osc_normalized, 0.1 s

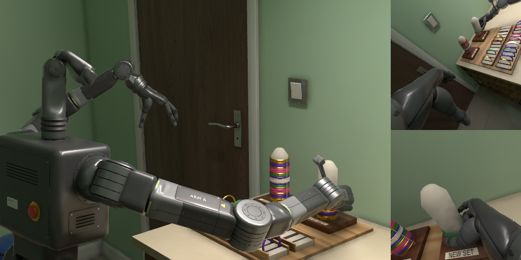R 719 -426 95, 47 71 -53, 84 -54 2, 45, tips 15 7 125, 15 88 125, 7 45 62, -10 43 56, -22 41 51. L 565 154 295, 0 0 -100, -73 68 0, 96, tips 15 12 123, 21 -106 124, 4 -106 125, -13 -107 122, -28 -104 102. Base. Camera -743 -1186 691, 73 65 -22, 66 -75 -3

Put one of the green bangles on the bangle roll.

[0.000, 0.000, 0.000, 0.000, 0.000, 0.000, 0.02, 0.000, 0.000, 0.000, -0.001, 0.010, 0.000, 0.000, 0.000, 0.000, 0.000, 0.000, 0.000, 0.000, 0.000, 0.000, 0.000, 0.000, 0.000, 0.000, 0.000, 0.000, -1.00, 0.000, 0.000, 0.000, 0.000, 0.000, 0.000, 0.000, 0.000, 0.000, 0.000, 0.000, 0.000, 0.000, 0.000, 0.000, 0.000, 0.000, 0.000]
